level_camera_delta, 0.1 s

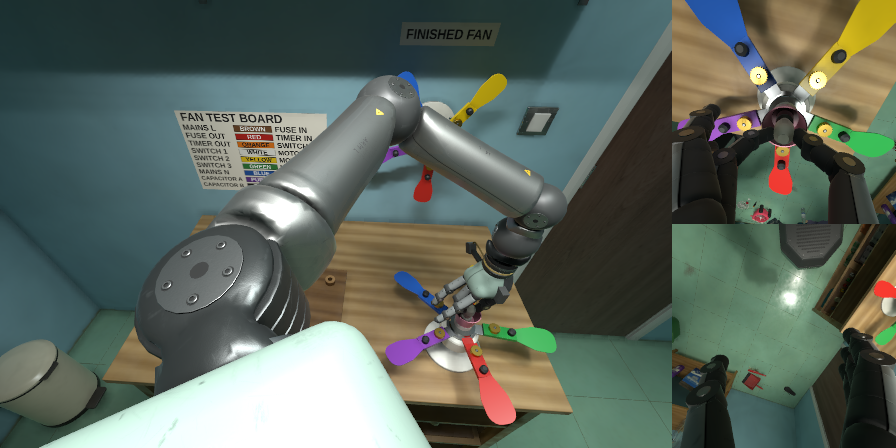R 538 330 -120, 0 100 0, -44 0 90, 126, tips 0 -75 145, 23 74 147, 0 74 147, -23 74 147. L 313 607 375, -3 100 0, 100 3 8, 17, tips 0 18 144, 23 -78 145, 0 -17 145, -23 -86 142. Base. Head 64 42. Camera 789, 0 67 74, 100 0 0

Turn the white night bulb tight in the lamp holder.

R500500500 L499508500500501500485t500484493i500500500m500526488r500496497 B500500500
